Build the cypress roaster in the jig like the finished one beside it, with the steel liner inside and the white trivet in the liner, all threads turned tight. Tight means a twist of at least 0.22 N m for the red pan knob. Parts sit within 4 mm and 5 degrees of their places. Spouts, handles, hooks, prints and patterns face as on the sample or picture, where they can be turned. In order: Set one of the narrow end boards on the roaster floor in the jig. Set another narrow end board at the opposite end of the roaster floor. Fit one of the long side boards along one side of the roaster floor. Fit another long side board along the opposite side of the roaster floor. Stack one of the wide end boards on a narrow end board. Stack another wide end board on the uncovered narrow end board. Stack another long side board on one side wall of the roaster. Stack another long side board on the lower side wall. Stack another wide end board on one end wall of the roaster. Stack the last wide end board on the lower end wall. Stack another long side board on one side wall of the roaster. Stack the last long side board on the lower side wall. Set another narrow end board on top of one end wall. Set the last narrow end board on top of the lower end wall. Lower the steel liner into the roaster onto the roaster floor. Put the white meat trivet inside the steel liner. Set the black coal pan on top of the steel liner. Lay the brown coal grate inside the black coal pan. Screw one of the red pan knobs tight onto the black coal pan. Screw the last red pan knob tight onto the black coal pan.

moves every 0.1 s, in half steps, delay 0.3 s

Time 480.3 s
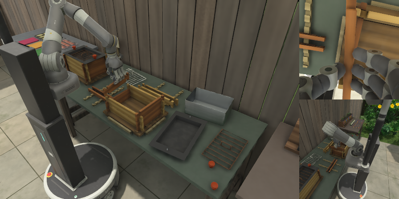C536 R435696575502600498578497437009t500482675i530514678m500514678r470514679e357581616

hold
hold
hold
R500500500498500501500
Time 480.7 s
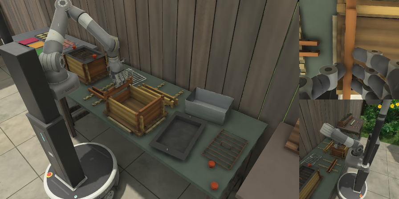C536 R436700573503600498574496433009t500482675i530514678m500514678r470514679e359583618

hold
R500504500
R500508500
R499510498
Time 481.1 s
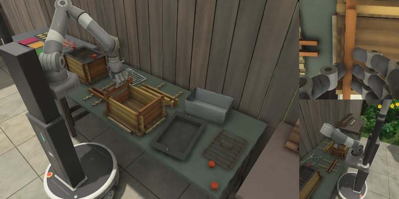C536 R436700573502600497574496433009t500482675i530514678m500514678r470514679e359584618

R500510500
R500508500
R500508500
R500510500
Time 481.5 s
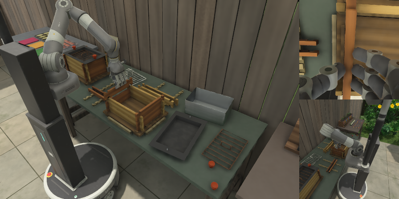C536 R436702573502600497574496433009t500482675i530514678m500514678r470514679e360585619

R500510500
R500510500
R499510498
R499510498
